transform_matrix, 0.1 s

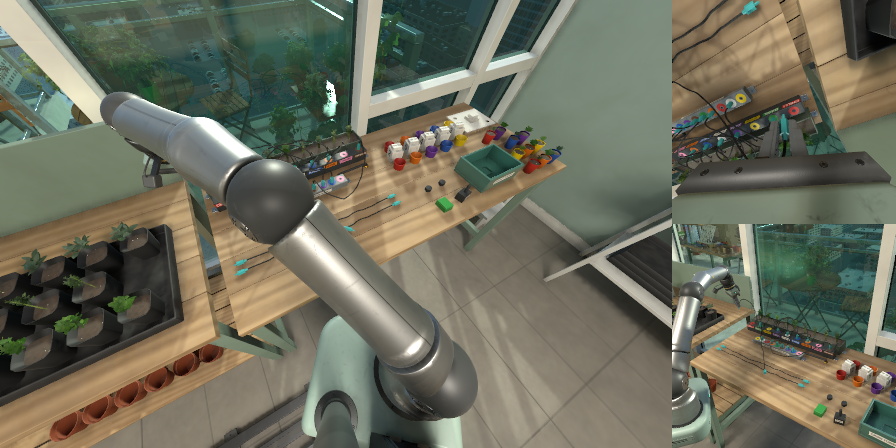R 361 620 224, 25 8 -97, -32 95 0, 13. Base. Head 11 56. Camera 2 164 665, 55 11 -83, 20 -98 0
matrix: -0.916 -0.317 0.246 0.361 -0.306 0.948 0.083 0.620 -0.260 0.001 -0.966 0.224; gripper: 0.013
base: 0.000 0.000 0.000
head: 0.200 0.977

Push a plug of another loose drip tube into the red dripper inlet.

matrix: -0.784 -0.493 0.377 0.399 -0.443 0.870 0.218 0.646 -0.436 0.004 -0.900 0.209; gripper: 0.000
head: 0.203 0.976
